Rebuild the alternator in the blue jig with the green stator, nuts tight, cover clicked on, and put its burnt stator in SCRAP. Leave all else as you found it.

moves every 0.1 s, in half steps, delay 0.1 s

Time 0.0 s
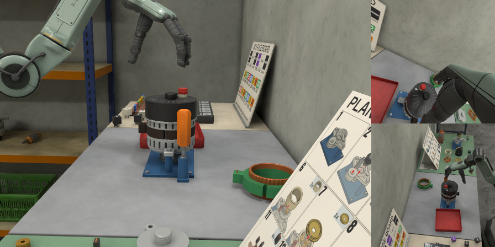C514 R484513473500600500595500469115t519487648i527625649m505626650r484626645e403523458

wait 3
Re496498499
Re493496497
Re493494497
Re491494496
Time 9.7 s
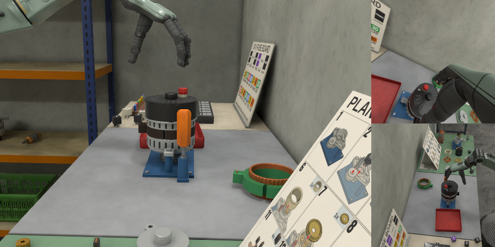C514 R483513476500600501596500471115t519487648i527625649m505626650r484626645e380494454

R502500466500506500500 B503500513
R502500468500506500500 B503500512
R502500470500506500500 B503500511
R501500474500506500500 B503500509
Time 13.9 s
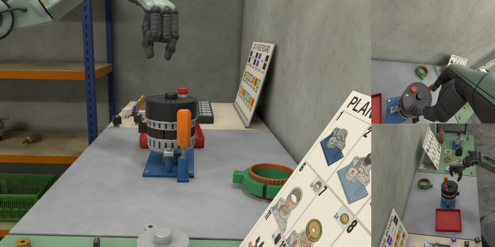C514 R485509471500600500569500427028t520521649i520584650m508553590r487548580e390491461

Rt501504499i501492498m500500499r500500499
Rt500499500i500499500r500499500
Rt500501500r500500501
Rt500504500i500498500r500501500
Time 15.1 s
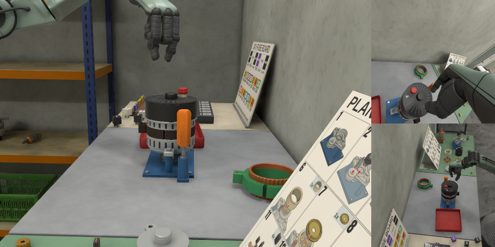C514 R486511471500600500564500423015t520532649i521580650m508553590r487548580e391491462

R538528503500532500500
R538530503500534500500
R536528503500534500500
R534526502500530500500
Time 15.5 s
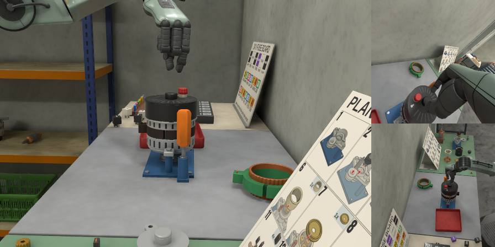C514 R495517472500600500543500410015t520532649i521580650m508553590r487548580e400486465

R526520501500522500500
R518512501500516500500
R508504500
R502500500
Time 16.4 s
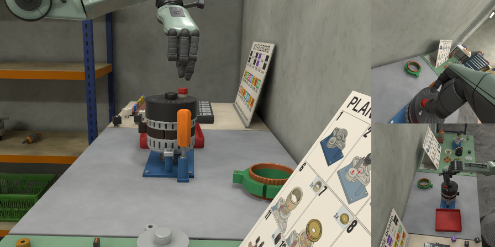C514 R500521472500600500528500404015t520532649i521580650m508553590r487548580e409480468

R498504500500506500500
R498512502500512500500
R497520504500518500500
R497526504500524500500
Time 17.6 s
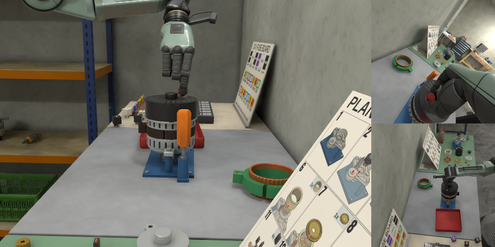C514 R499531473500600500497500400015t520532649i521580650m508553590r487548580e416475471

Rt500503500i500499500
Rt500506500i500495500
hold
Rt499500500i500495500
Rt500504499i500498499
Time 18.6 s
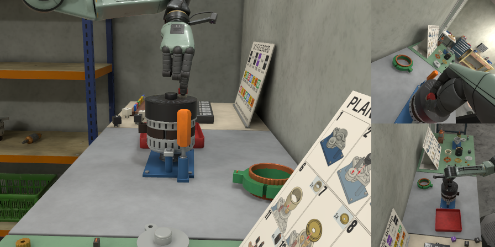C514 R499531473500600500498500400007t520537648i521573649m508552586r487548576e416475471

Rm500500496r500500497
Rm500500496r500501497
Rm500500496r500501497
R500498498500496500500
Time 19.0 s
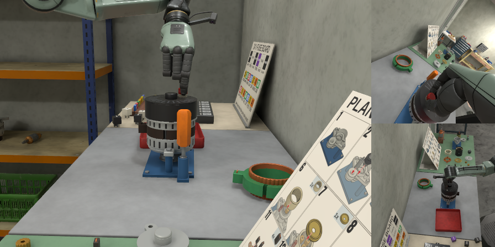C514 R499531473500600500498500400007t520537648i522573649m508552581r487549572e416475471

R500498498500470500500t503525491m500501497r500501497
R498500498500442500500
R498498498500430500500
R498498498500428500500m500501498r500502499
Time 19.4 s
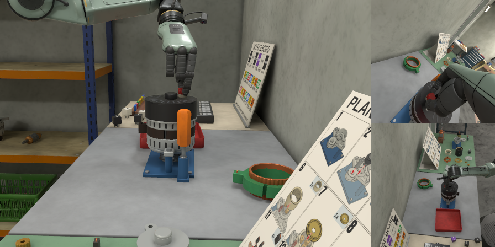C514 R499531473499600500526500404007t520537648i522573649m508553577r487550569e410480469

R499500496500426498500
R499500496500426498500
R498498498500426498500
R498500498500428498500
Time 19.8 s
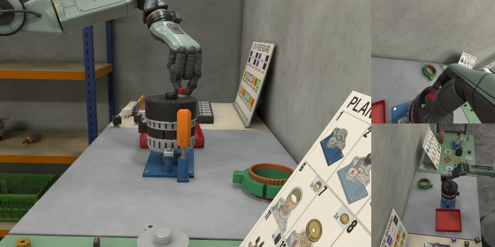C514 R499531473499600500573501432008t521537648i522574649m508554575r487552568e396488462

R498500498500430498500
R501498496500432500500
R501498496500434500500
R498500498502436498500
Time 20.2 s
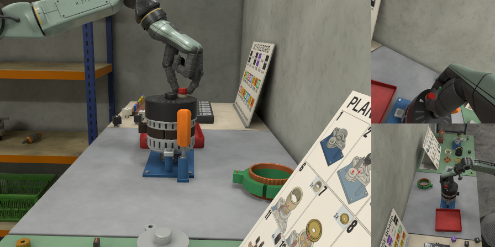C514 R499531473499600499598501478008t521537648i522574649m508554575r487552568e388492456

R500498498502450498500
R501498496
hold
R500498498500500500500
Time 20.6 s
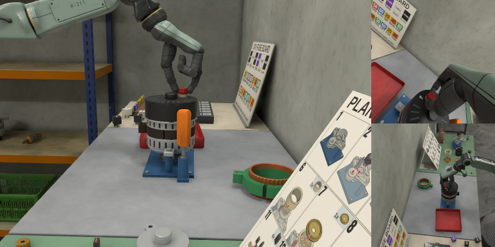C514 R499531473500600500600500506007t522538648i522574649m508554575r487552568e387493452

hold
Rt500512497i501488497
Rt501500500i500499500
Rt500499500i500501500
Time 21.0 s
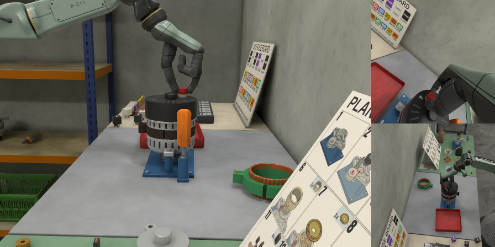C514 R499531473500600500600500506009t522537648i522575650m508554575r487552568e387493452

hold
Rt499500500
Ri500501500
Rt500499500i500502500
Rt500499499
hold
Rt499498500m500499502r500499502
R500500500500514500500i499501500m500499507r500498506
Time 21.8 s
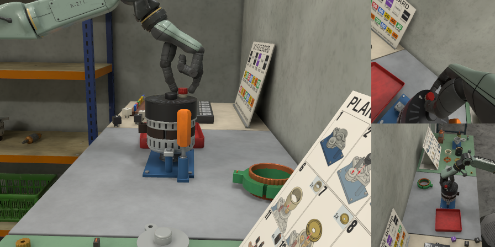C514 R499531473500600500600500506013t522534648i522578650m508554575r487552568e387493452

R500502500500540500500t498499501r500497508
R498502502500558500500i499502500m500500507r500498508
R500500502500566500500t499500500i499501500m500500507
R502498502500568500500i499501500m499500506r500500503
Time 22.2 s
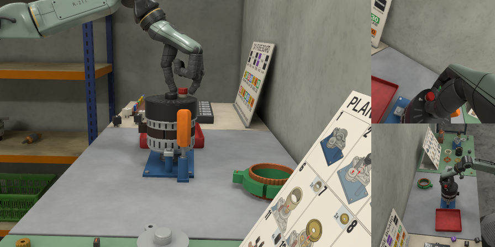C514 R499531473500600500597500474015t520532649i521580650m508553584r487549577e387493454

R502498502498570500500m499500504
R500500502498570500500
R500500500498572500500m500500501
R500500500500572502500
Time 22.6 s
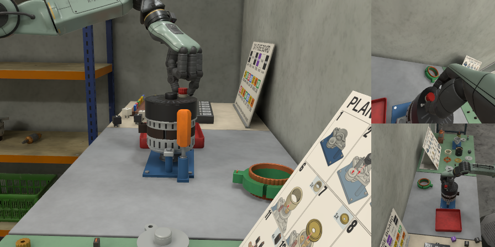C514 R499531473501600500570500429015t520532649i520581650m508552589r487549579e394490461

R502498502500572502500
R502498502500572502500t500502500i500499500
R500498500500574502500t499504500i500496500
R500498500500564502500
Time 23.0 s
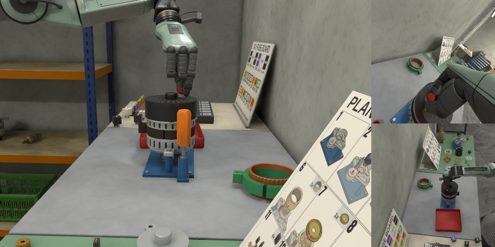C514 R499531473501600500522500402014t520533649i520580650m508552589r487549579e407482468

R500498500500538502500t500499500i500496500
R500498498500506502500t501501500i500501500
R500498498500466502500t502505499i501497499m500500499
R500500500500438500500t502511498i501491498m500500496r500500497
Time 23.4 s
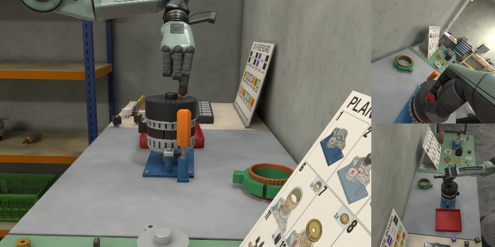C514 R499531473500600500503500400012t518534649i521577650m508552589r487549579e415475471

R498500500500428500500t502516496i502487496
R498498498500426500500m500500496r500500496
R498500498500426498500t500515496i502488497m500500496r500500497
R498500498500428498500i502488497m500500496r500500497
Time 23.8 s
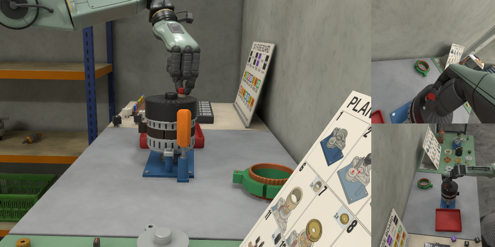C514 R499531473499600500554500416008t520536649i521574649m508553584r487549575e402485466

R498498498500428500500m500500496r500500497
R498500498502428500500m500500496r500501497
R498500498502430498500
R498500498500432498500t500511497i501491497m500500498r500500498
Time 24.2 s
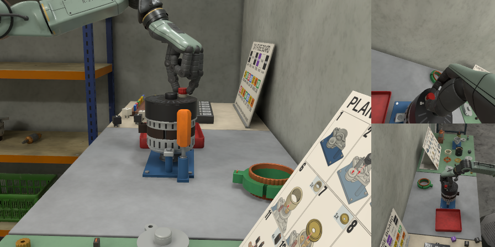C514 R499530473499600500590501456008t521537649i522574650m508553579r487550571e391491458

R498500498500434500500t500504499i500497499m500500501r500499500
R498500498502436500500t500499500i500501500m500500502r500499502
R501500496502454498500r500500502
R501500496502480498500t499499500
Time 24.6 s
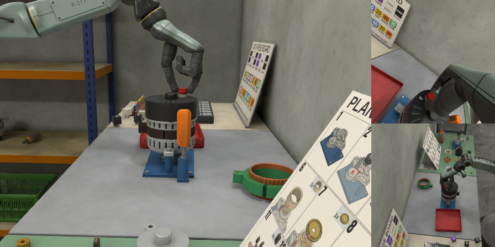C514 R499530473500600500600500502010t522536649i521576650m508553580r487549572e387493453

R498500500500494500500t498499500i500500499
Rt498497500i499502500
R500500500500516500500t499497500i500502500
R500500500502544500500i500502500
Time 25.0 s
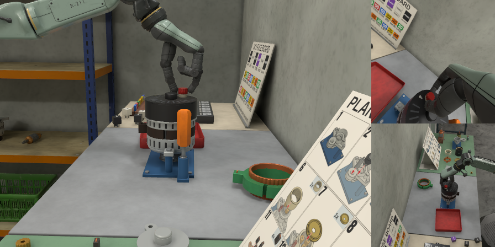C514 R499530473500600500600500506012t521534649i521578650m508553580r487549572e387493452

R500500500500560500500i500501500m500500502r500500501
R500500502500564500500i499501500r500499504
R502500502500566500500t499500500m500501504r500499505
R502498500498570500500i499501500m500502504r500500505
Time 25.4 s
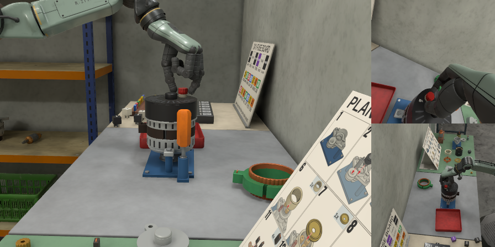C514 R499531473500600501593500462015t520532649i521579650m508553582r487548575e388493455

R500500500498572500500m500501504r500500503
R500500502500572502500r500500502
R502498502500572502500m500500502
R502498502498572502500m500500502
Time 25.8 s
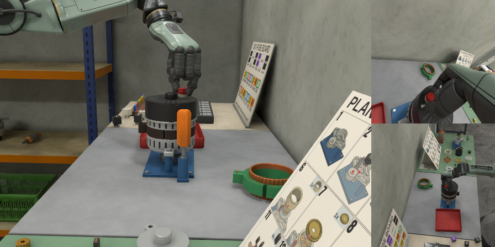C514 R499531473500600501559500419016t520532649i520580650m508554586r487548579e396488462

R500500502500572502500t500503500i500499500m500499503
R500498500500572502500t500506500i500496500
R500498500500564502500
R502498500500538502500t500500499i500496501
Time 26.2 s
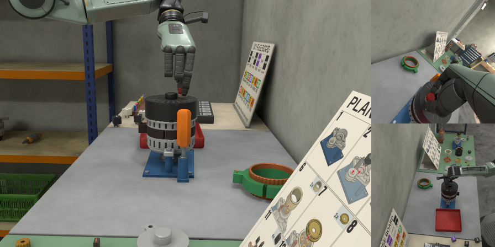C514 R499531473501600500509500400012t519534649i520578650m508553589r487548579e410479469

R502498498500506502500t501502499i500501500
R500500498500466500500t502507499i501497499m500500499r500500499
R498500498500438500500t502513497i501492497m500500496r500500497
R498500498500428500500t502517496i502487496r500500496
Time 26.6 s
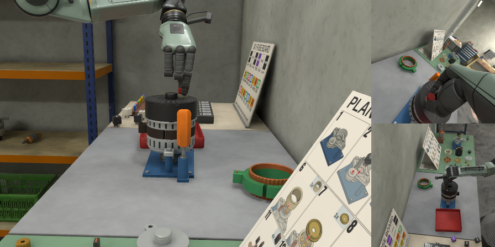C514 R499531473500600500516500401010t519536649i521575650m508553589r487548579e412477470

R498500498500426500500m500500496r500500496
R498500498500426500500m500500496r500500497
R499500496500428500500m500500496r500500497
R499500496500426498500t499515495m500500496r500500497
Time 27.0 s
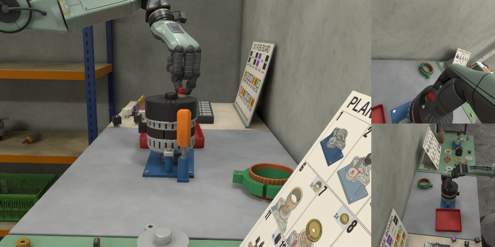C514 R499530473499600500565500424008t521537649i521574649m508553583r487548574e399487464

R501500496500426498500m500500496r500501497
R500500498500430498500m500500496r500501497
R501500496502434500500t499511497i501491497m500500498
R501500496502434500500t500504499i501497499m500500501r500499501
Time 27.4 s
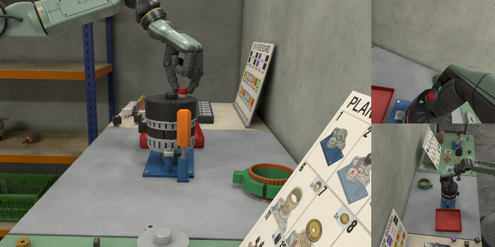C514 R499530473500600500595500468008t521537648i521575649m508553578r487549570e389492457

R501500496500436498500t500499500i500501500m500500502r500499502
R501500496500454498500m500500502
Rt499499500
R500500500i500501500
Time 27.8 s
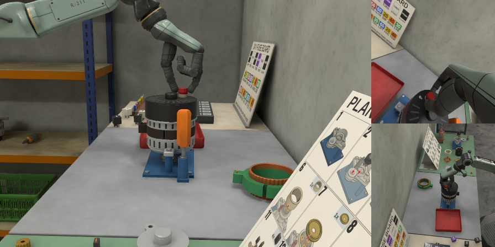C514 R499530473500600500600500506010t522536649i521577649m508553580r487548572e387493452

Rt499498500i500502500
hold
R500500498500518500500
R500500500500546500500t499498500m500499503r500500503
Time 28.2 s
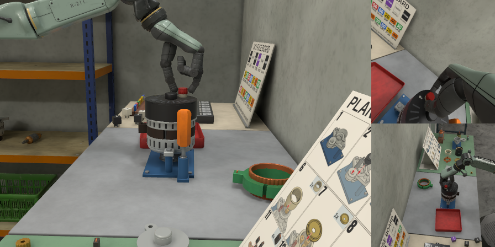C514 R499530473500600500600500504013t522534649i521578649m508553580r487548572e387493452

R500500502500562500500t498499500i499501500m500499506r500500506
R500500502500566500500t498499500m500500506r500500506
R500500502500566500500i499501500m499500505r500500504
R502498500498570500500r500500502
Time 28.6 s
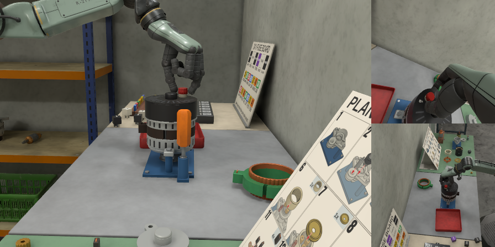C514 R499531473500600501591500459014t520533649i520579649m508552586r487548578e388492456

R502498500498572500500m500500503
R500500502500572502500r500500501
R500500502500572502500
R502498502498572502500
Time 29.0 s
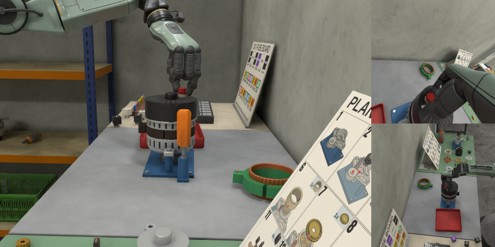C514 R499531473500600501557500418015t519532649i520580650m508552589r487548579e397488463

R502500502500572502500t500503500i500499501
R500500500500572502500t500505500i500497501
R500498500500560502500i501496500
R500496500500532502500t500501500i500498500
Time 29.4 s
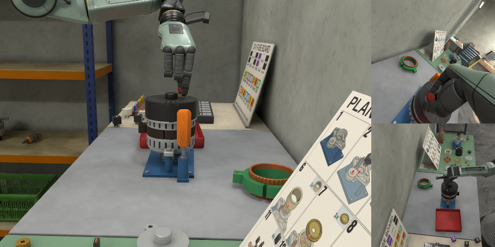C514 R499531473501600500506500400012t519534649i520578651m508552590r487548580e411478470

R500498498500496502500t501505498i500495498m500500499r500500499
R500500498500460500500t502511497i501490497m500500496r500500497
R498500498500436500500t502515496i502487496r500500496
R498498498500428500500m500500496r500500496
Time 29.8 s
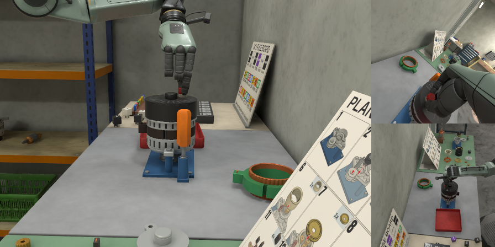C514 R499531473500600500518500402009t519536648i521574649m508552587r487548577e412478470

R500498498500426500500t501515496m500500496r500500497
R500500498500426500500t500515496i502489497m500500496r500500497
R500500498502426498500m500500496r500500497
R498498498502426498500m500500496r500501497
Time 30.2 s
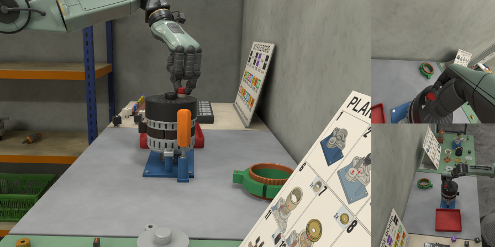C514 R499531473499600500567500426008t520536648i521574649m508552582r487548573e398487463

R498498498500428498500i502488496m500500496r500501497
R500500498500430498500
R500500498500432500500t499509498i501492498
R500500498502434500500t500502500i500498500m500500501r500500501
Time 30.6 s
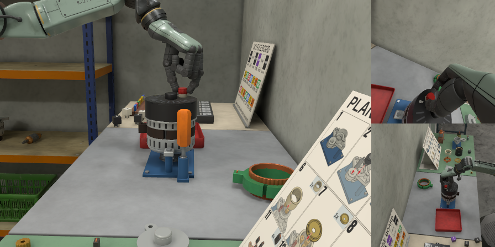C514 R499530473500600499596500471008t520537648i522574649m509552578r487549570e389492456

R500500498502440498500t500499500i500501500m500500502
R500500498502460498500
R498500498502482500500t499499500i500501500
Rt499499500
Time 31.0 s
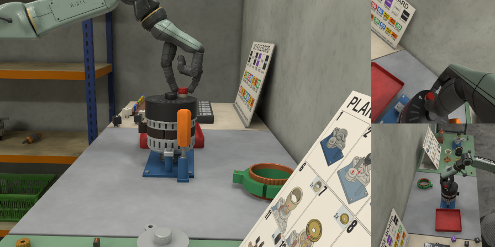C514 R499530473500600500600500507010t521535649i521576650m509552579r487549571e387493452

R500500502500502500500t499498500i500502500
R500500502500524500500t499497500
R500500500500548500500
R500500500500560500500t499499500i499501500m500500504r500499504
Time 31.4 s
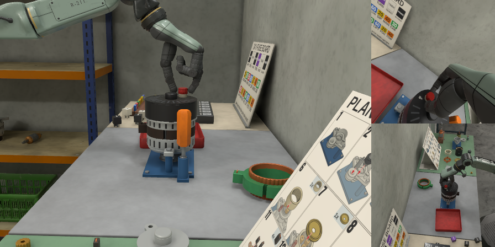C514 R499530473500600500600500495014t521533649i521578650m509552580r487549571e387493452

R500500502500564500500i499501500m500500507r500499506
R502500502498568500500i499501500m500500503r500499507
R502498500498570500500m499500503
R502498500498572500500i500501500m499500503
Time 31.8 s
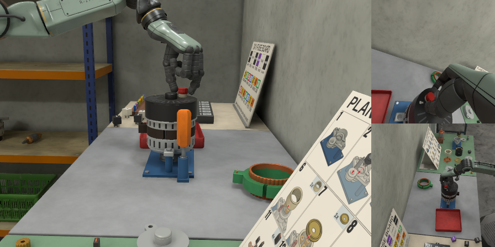C514 R499531473500600500585500448015t520532649i520579650m509552585r487548578e390492457

R500500500500572502500r500500501
R500500502500572502500m500500503
R500500502500572502500
R502498502500572502500t500504500i500498500
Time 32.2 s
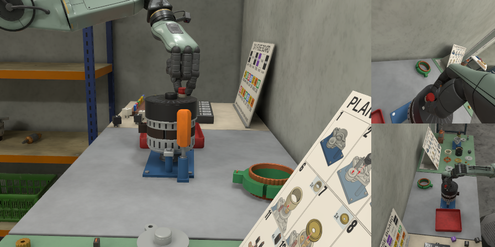C514 R499531473500600501545500411015t520532649i521581650m508552588r487548579e400486465

R502498500500572502500t500505500i500496500
R500498500498560502500t500505500
R500498498498532502500t500499500i500496500
R500500498500496502500t501502499i500499500
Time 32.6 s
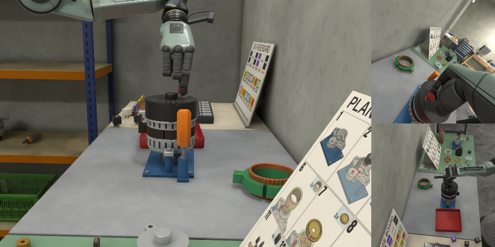C514 R499530473500600499499499400011t518535649i521577650m508552589r487548579e414476471

R500500498502460500500t501507498i500496499m500501499r500501499
R498500500502436500500t502513497i501491497m500500497r500500497
R498500498500428500500t502517496i502487496m500500496r500500496
R498500498500426500500m500500496
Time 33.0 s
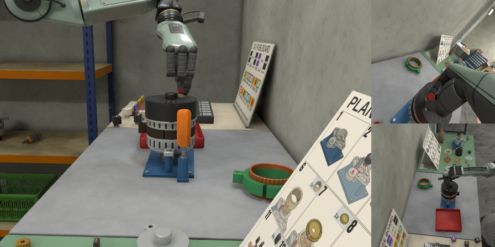C514 R499530473500600500531500405008t520536649i521575649m508552587r487548577e408481469

R498500498500426500500m500500496r500500497
R500500498500426498500t499515496m500500496r500500497
R500500498500426498500m500500496r500500497
R499500496500428498500m500500496r500501497
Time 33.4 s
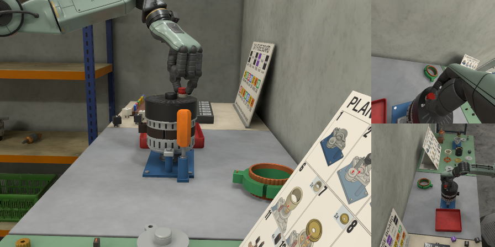C514 R499530473499600500577500436008t521537649i521574649m508552582r487548573e395489462

R498500498500430498500m500500496r500501497
R500500498500432500500t499510497i501492498m500500499
R501500496500434500500t500502499i500498499m500500502r500499501
R501500496502438498500t500499500i500500499r500499502
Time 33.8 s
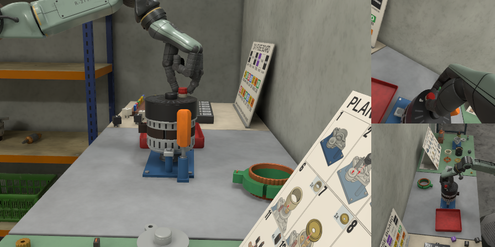C514 R499530473499600499598501483008t521537649i521575650m508553578r487549570e388493455

R500500498502460498500i500501500
R500498498t499499500r500500501
Rt499499500
Rt499497500i500501500
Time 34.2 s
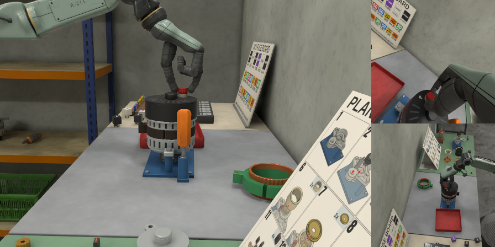C514 R499530473500600500600500506011t522535649i521577650m508553580r487548572e387493452

R500500500500502500500t499498500
R500500500500524500500t499498500i500501500m500500501r500500501
R500500500500550500500i500501500m500500503r500500504
R500500502500562500500t499499500i499501500m500501504r500500505
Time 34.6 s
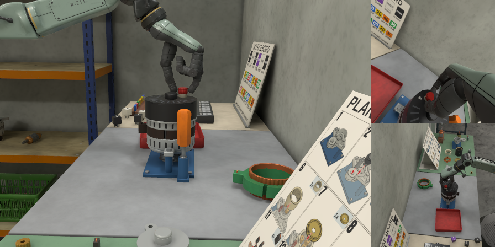C514 R499530472500600500600500493014t521533649i521578650m508552581r487548573e387493453

R500500502500566500500i499501500m500501504r500500505
R500500502498568500500i499501500m500501504
R500500500498570500500r500500502
R502500500500572500500m500500503
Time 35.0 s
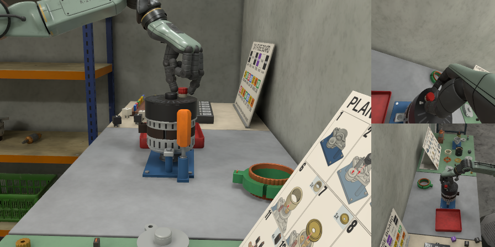C514 R499530473500600500584500446015t520532649i520580650m508553586r487548578e390492458

R502500500500574502500r500500501
R500498502500574502500
R500498502498572502500t500501500i500501500m499499502
R500500502498572502500t499504500i500498501
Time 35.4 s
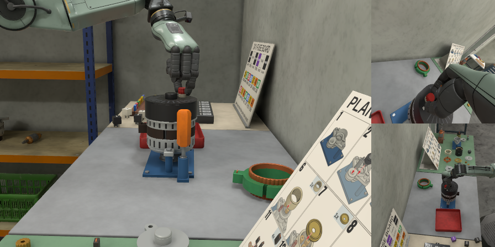C514 R499530473501600501542500409016t520532649i520580650m508553588r487548579e401486465

R500500500500572502500t499506500i500496501
R500498500500554502500t500502500i501495500
R502498498500526502500t501502499
R500498498502490502500t502507498i501494498m500500498r500500499
